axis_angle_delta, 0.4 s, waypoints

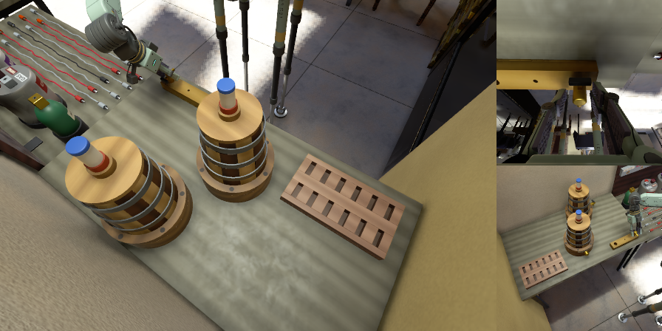R 530 -111 67, -49 9 -87, -17 -99 0, 44. Base. Camera 1010 405 652, -41 -19 -89, -41 91 -1

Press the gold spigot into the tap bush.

gripper: 0.1
